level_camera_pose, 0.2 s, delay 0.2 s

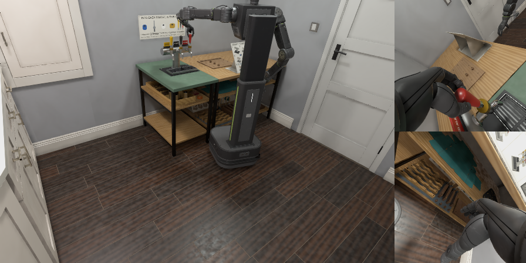R 683 855 2124, 20 98 -2, -41 10 91, 81, tips 13 -10 103, 18 89 104, 3 90 105, -11 90 102, -24 88 86. L -46 431 2339, -1 100 0, -88 -1 -47, 21, tips 13 -21 104, 20 -55 105, 5 -54 106, -9 -36 47, -18 -35 43. Base. Camera 1515, 3 55 84, 100 -5 0
R671714781520598498459510591081t500500500i500500500m500500500r500500500l500500500 L488608835499600500412499453021t500500500i500500500m500500500r500500500l500500500 B500500500

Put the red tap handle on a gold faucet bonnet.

L489608835500600500406500466006t502478493i498513496m500510496r500501500
